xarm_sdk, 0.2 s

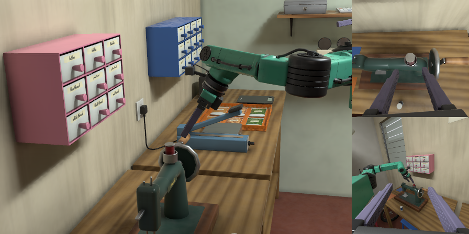R 323 -95 593, 7 100 -7, 97 -8 -21, 80. L 348 527 335, 34 41 -85, 76 -65 0, 52. Camera -723 1153 752, 84 -46 -29, -49 -87 -4
right.set_servo_cartesian([322.9, -95.2, 593.0, -108.9, -77.4, 14.5])
right.set_gripper_position(850)
left.set_servo_cartesian([347.9, 527.3, 335.4, -180.0, -32.3, 49.8])
left.set_gripper_position(550)

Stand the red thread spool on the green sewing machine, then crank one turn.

right.set_servo_cartesian([322.9, -95.1, 593.0, -108.8, -77.4, 14.5])
left.set_servo_cartesian([351.7, 527.0, 338.3, -178.3, -32.7, 47.4])
